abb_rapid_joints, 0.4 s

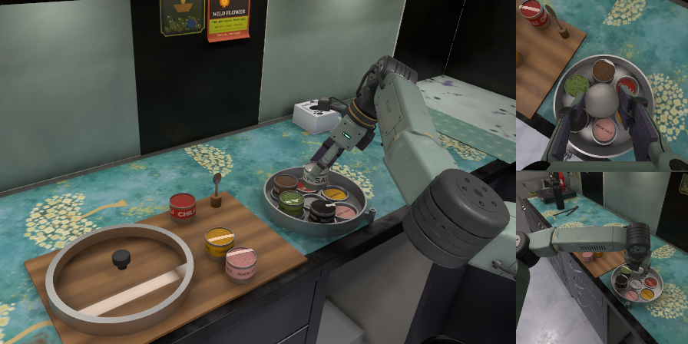R joints -55 108 79 102 95 88 -72, 807 48 946, 41 17 -90, 38 -92 0, 53. Torso joints 579. Camera 310 769 1440, 59 -63 -51, -70 -71 7
MoveAbsJ [-54.6,108.1,79.4,101.8,95.2,88.0,-71.7], vmax, fine, tool0;
g_MoveTo 52.6;
Set_torso [579.1];

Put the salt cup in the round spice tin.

MoveAbsJ [-54.2,108.1,79.4,102.2,95.0,88.2,-72.5], vmax, fine, tool0;
g_MoveTo 46.9;
